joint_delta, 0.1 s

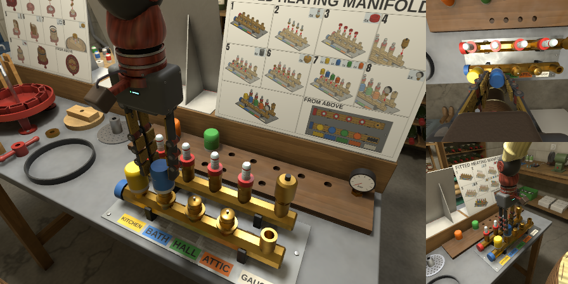R joints 23 -1 42 109 0 30 -8, 415 -165 1005, 0 0 -100, -27 -96 0, 38. Torso joints 325. Base. Camera 86 -332 1322, 78 17 -60, 21 -98 -2

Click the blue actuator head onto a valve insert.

R499501502500499496502487 B500500500
